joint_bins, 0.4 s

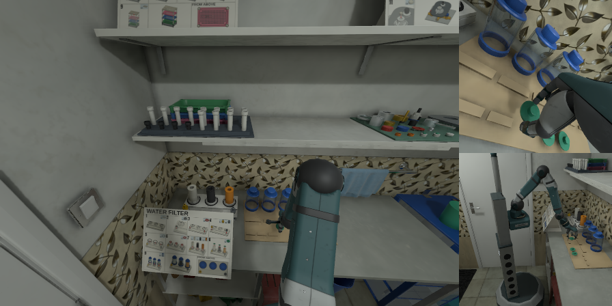R joints 35 35 129 -21 0, 457 -262 74, 0 0 -100, 82 -57 0, 24, tips 15 19 124, 15 74 125, 6 44 67. Torso joints 731. Base. Camera 27 148 847, 83 -23 -50, -27 -96 0

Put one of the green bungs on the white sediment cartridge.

91 115 117 154 128 26 128 128 128 128 128 128 128 128 128 128 128 128 128
